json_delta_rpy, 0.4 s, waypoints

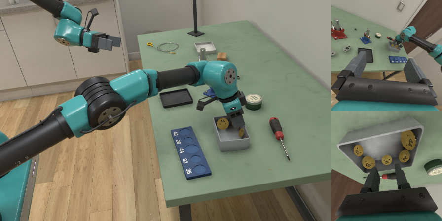R 882 13 79, 30 -4 -95, 17 99 1, 39. L 523 357 290, 89 -39 -23, -33 -90 29, 94. Camera 515 -798 726, 13 82 -56, 97 -21 -9

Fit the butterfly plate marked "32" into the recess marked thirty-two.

{"right": {"position": {"x": 0.0, "y": 1.4, "z": -57.1}, "rotation": {"roll": 0.0, "pitch": -0.1, "yaw": 0.0}}, "left": {"position": {"x": -0.1, "y": 0.0, "z": 0.0}}}
